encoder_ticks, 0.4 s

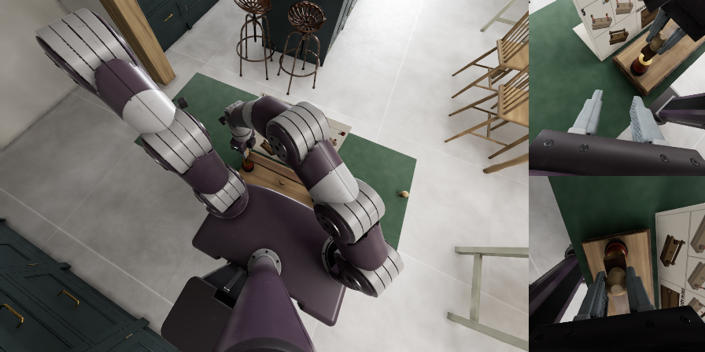R joints -64 49 8 76 0 47 155, 276 260 215, 1 0 -100, 100 0 1, 28. L joints 75 22 19 111 35 55 28, 235 429 273, 37 -44 -82, -77 -64 -1, 42. Torso joints 811. Base. Camera -9 29 860, 32 16 -93, 45 -89 0
1316,2606,2137,2907,2045,2587,3809,28,2897,2296,2263,3311,2446,2677,2364,42,811,0,0,2048

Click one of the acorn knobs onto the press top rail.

1315,2620,2141,2900,2045,2579,3809,0,2897,2299,2262,3308,2445,2679,2366,42,810,0,0,2048
